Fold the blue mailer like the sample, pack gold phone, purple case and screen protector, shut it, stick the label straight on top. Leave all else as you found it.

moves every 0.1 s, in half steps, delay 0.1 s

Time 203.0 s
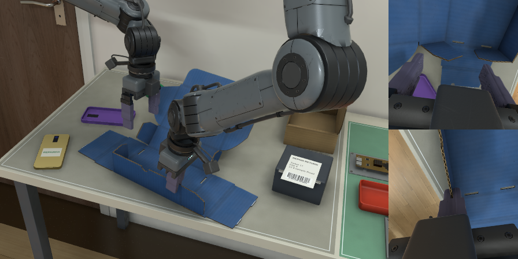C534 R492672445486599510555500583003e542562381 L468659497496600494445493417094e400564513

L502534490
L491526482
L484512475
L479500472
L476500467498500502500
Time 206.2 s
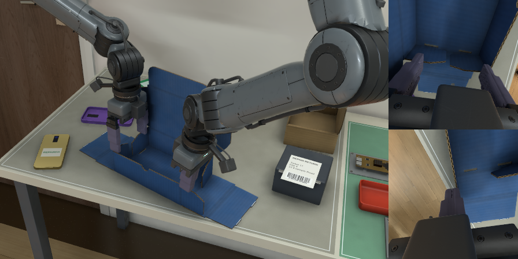C534 R502665434486598510557500582000e552553371 L462667484499600499444498417094e393564510

R521536473
R515550495
R521540528
R527522552
R517508560
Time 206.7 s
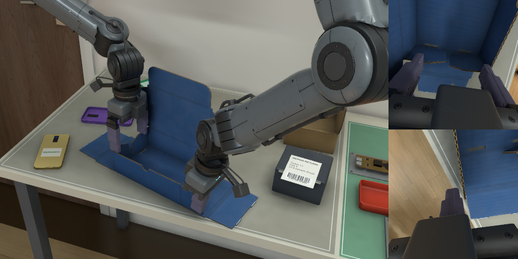C534 R508674433486598510557500582000e552556376 L462667484499600498444498417094e393564510

R497502560
R470498564
R448498560
R445498533
R454498506
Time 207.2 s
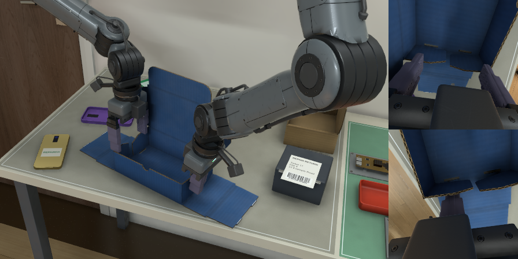C534 R502675449486598510557500582000e545563384 L462667484499600498444498417094e393564509

R465500494 L498516502
R471500493
R485500493
hold
R514502501 L498516502502498498500
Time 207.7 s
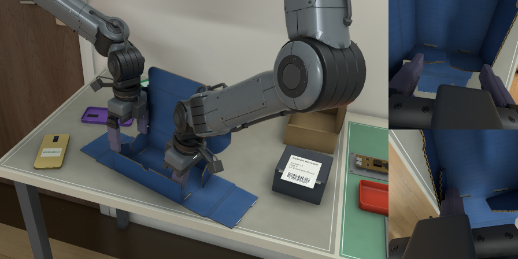C534 R494674449486598510557500582000e543564384 L462667484499600498444498417094e393564510

R530502505
R542500506e509496494
R544500502500500500540
R555500490498500500500
R571502478498500498500
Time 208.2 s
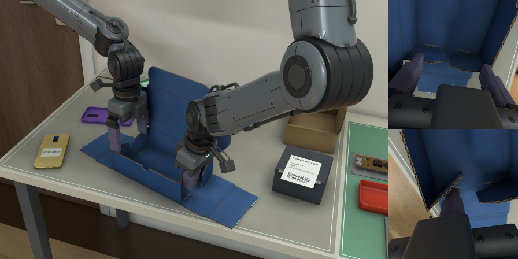C534 R504674449486598510557500582000e547562382 L462667484499600498444498417094e393564510

R586506475495502493500
R598508477492502488500
R601508482492502486500
R601508480490502488500
R597508481490502488500
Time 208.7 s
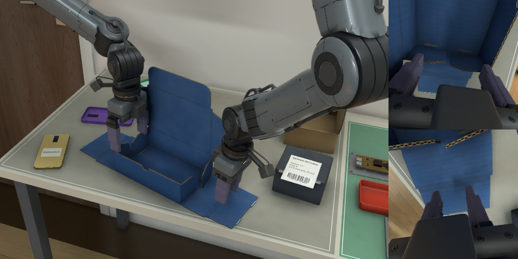C534 R529676443494600504558500581040e557558381 L462667484499600498444498417094e393564510

R588510484492502488500
R555516488495500493500
R526520493
R507514495
R502506498
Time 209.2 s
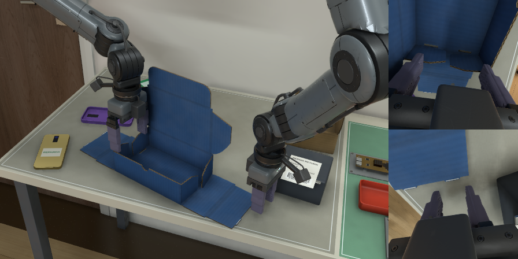C534 R545680440501600499559500581040e560558382 L462667484499600498444498417094e393564510

hold
hold
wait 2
R500498498
hold
R500498498
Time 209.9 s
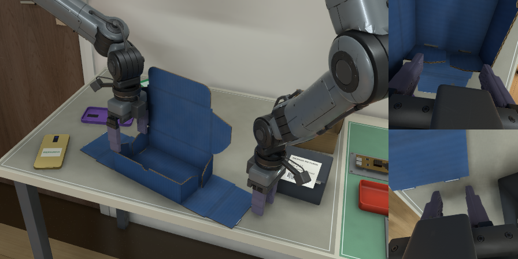C534 R545680440501600499559500581040e560558382 L462667484499600498444498417094e393564510

hold
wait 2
R498510502500502498500
R495516505
R488512508498502500500
R486504510
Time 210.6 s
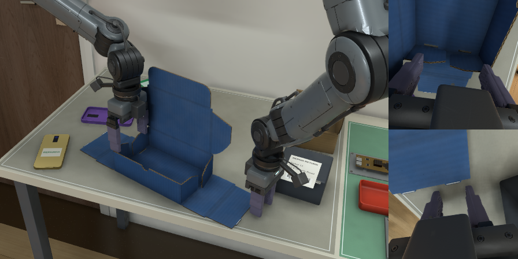C534 R544682441502600499559500580040e558560384 L462667484499600498444498417094e393564510

R484502509
R488500508
R488500510
R488500510504500503500
R488498508507500507500
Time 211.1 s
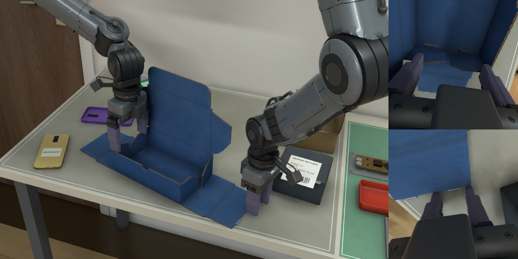C534 R542683442503600498560500580040e557561385 L462667485499600499444498417094e393564510

R489494504510500514500
R489492504514500521500
R489492504518502526500
R489492504519502528500
R487490506521500528500
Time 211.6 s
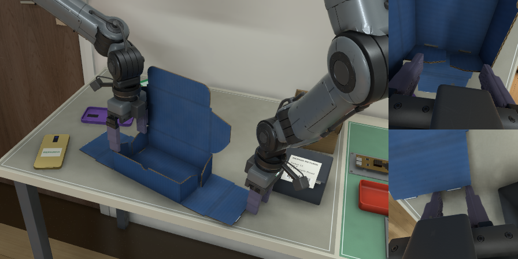C534 R542681442488599509560500580040e560557381 L461667485498600499444498417094e393564510

R486484508521500528500
R491480504517500528500
R500482500514500521500e507492495
R498484502510500514500
R489474504506500509500
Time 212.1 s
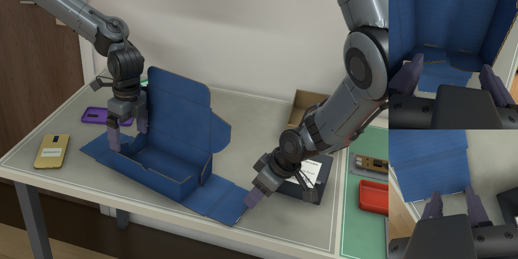C534 R539677444466591525560501580040e563554380 L461667485499600499444498417094e393563510

R486464512503500505500
R475460516502500502500
R467462524
R470470519
R479480514
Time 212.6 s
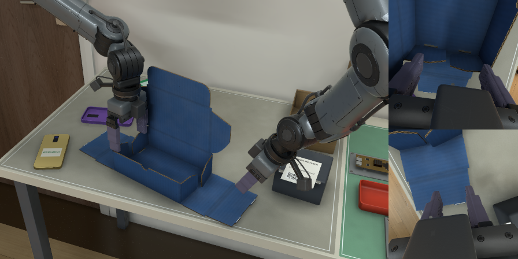C534 R533668448462589527560501580040e564552377 L461667485499600499444498417094e393563510

R493490507
hold
hold
hold
hold
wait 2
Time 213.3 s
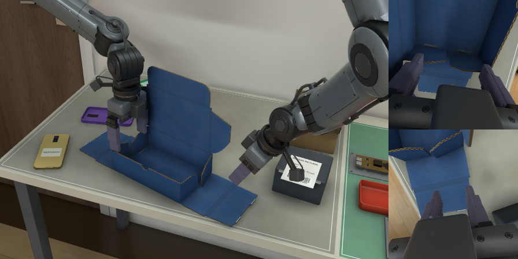C534 R530665450462589527560501580040e563552376 L461667485499600499444498417094e393563510

hold
R512506492493500493500
R521512486489500484500
R528514481484500479500
R531516477480500474500
R534518480481500472500
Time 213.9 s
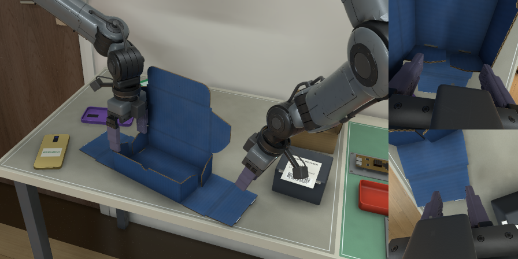C534 R536668447477596516560501580040e563552377 L461667485499600499444498417094e393563510

R535520478481500472500
R535522478481498472500
R530526479482500474500
R521538487487500481500
R510548492492500490500
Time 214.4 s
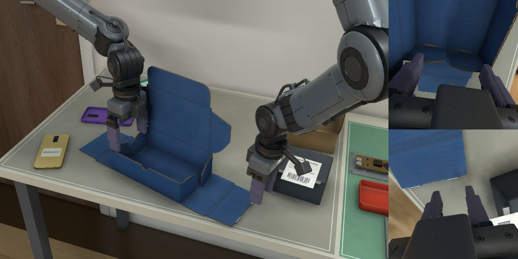C534 R544676442500600500559500580040e561556381 L461667485499600499444498417094e393563510

R503542496497500495500
R498528500
R493514503
R490504508
R488502508
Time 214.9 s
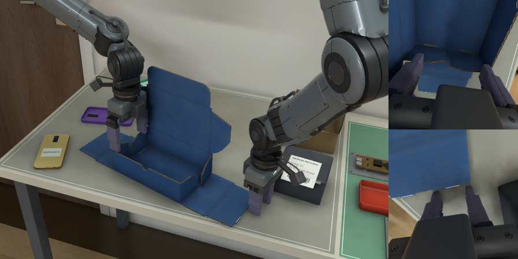C534 R544683442502600498559500580040e558560385 L461667485499600499444498417094e393563510

R484504511
R488504508
R489504506
hold
hold
R486502508
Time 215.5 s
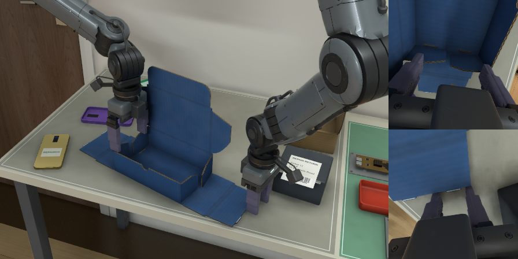C534 R542683443503600498559500581040e558561386 L462667485498600499444498417094e393563510

R482502511
hold
hold
R482500511506500509500
R482496511512502514500
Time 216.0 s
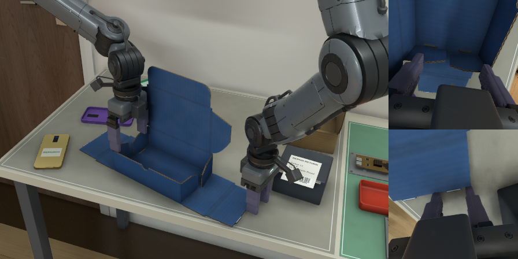C534 R542683443502600498559500581040e558561386 L461667485498600499444498417094e393563510

R482492507514502521500
R485492505518500526500
R487492506521500528500
R487490506521502530500
R485484505519502530500
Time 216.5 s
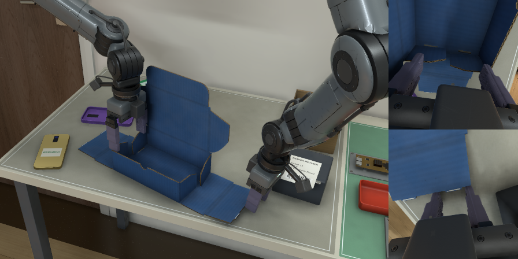C534 R541681444481597514559500581040e561557382 L461667485498600499444498417094e393563510

R482480507519500530500
R482480507516500525500
R485480505513502519500
R484472507508502512500
R480462511505500507500e497490483
